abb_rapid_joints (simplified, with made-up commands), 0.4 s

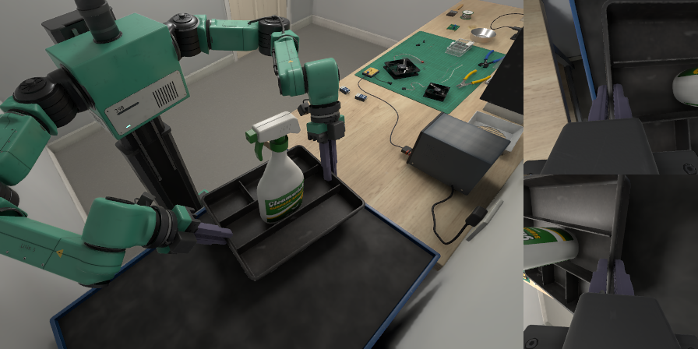R joints 83 56 -86 81 -64 62 -148, 535 -117 233, 21 58 -79, -18 -77 -61, 8. L joints 83 47 -79 93 79 -71 34, 607 169 223, 36 -23 -90, -23 -96 15, 7. Torso joints 797. Camera 812 -232 752, -48 43 -76, 73 68 -9
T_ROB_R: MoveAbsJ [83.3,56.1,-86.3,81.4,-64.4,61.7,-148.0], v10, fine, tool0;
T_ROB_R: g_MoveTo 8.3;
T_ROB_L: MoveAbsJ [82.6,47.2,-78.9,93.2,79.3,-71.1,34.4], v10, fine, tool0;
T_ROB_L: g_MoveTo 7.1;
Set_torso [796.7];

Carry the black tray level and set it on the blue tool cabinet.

T_ROB_R: MoveAbsJ [82.1,56.3,-84.8,73.9,-61.9,64.6,-154.9], v150, fine, tool0;
T_ROB_R: g_MoveTo 0.0;
T_ROB_L: MoveAbsJ [83.1,37.9,-79.1,84.7,78.0,-70.6,34.0], v150, fine, tool0;
T_ROB_L: g_MoveTo 0.0;
